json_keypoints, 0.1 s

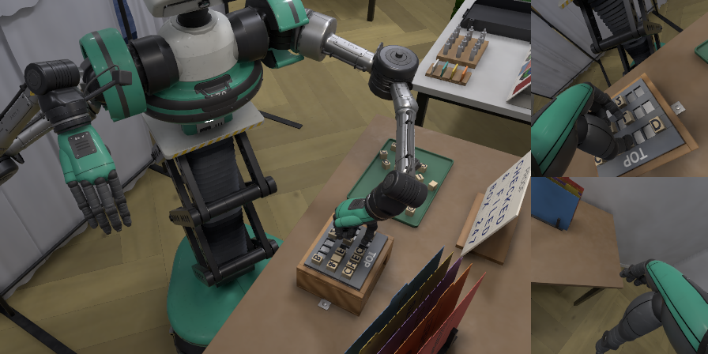R 352 -302 366, 0 0 -100, 100 0 0, 96, tips 15 -12 123, 21 106 124, 4 106 125, -13 107 122, -28 104 102. L 483 139 121, 9 5 -99, 87 49 10, 15, tips 15 -26 124, 15 -68 125, 7 -43 72, -10 -39 64, -22 -39 57. Base. Camera 983 -316 954, -64 31 -70, 48 88 -5
{"right": {"points": [350.9, -301.4, 485.5, 293.5, -301.3, 365.2, 409.5, -301.7, 365.8], "thumb": [15.0, -12.1, 123.1], "index": [21.1, 105.7, 124.2], "middle": [4.0, 106.3, 125.3], "ring": [-12.5, 106.7, 121.6], "little": [-28.1, 104.4, 102.2]}, "left": {"points": [472.0, 132.7, 240.2, 497.9, 147.3, 122.7, 467.6, 130.2, 119.1], "thumb": [14.9, -25.6, 124.4], "index": [15.2, -68.1, 125.2], "middle": [6.6, -43.0, 72.4], "ring": [-9.8, -39.1, 63.6], "little": [-21.5, -39.0, 57.3]}, "base": [0.0, 0.0, 0.000]}

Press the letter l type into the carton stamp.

{"right": {"points": [351.3, -301.4, 485.7, 293.8, -301.3, 365.4, 409.8, -301.7, 366.0], "thumb": [14.9, -12.0, 123.1], "index": [21.1, 105.6, 124.3], "middle": [3.9, 106.3, 125.3], "ring": [-12.6, 106.7, 121.6]}, "left": {"points": [473.7, 132.7, 231.6, 499.6, 147.2, 114.0, 469.4, 130.3, 110.4], "thumb": [15.1, -25.0, 124.4], "index": [15.1, -68.0, 125.1], "middle": [6.3, -43.6, 74.2], "ring": [-9.9, -39.8, 65.3], "little": [-21.4, -39.0, 58.7]}}
